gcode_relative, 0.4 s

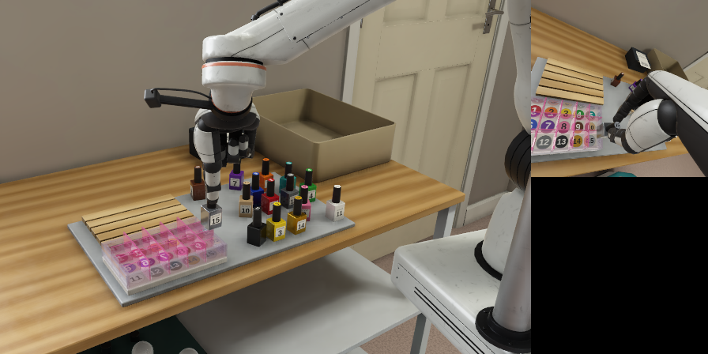R 356 461 154, 1 1 -100, 97 -24 1, 1, tips 22 49 176, 23 82 178, 9 62 91, -14 59 81, -31 59 73. Camera -488 717 593, 83 -35 -43, -37 -93 4

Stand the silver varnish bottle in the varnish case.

G91 G1 X-7.3 Y4.5 Z-6.5 A0.0 B0.0 C0.0 S0.1
M100 (middle) 0.0 1.4 -1.0
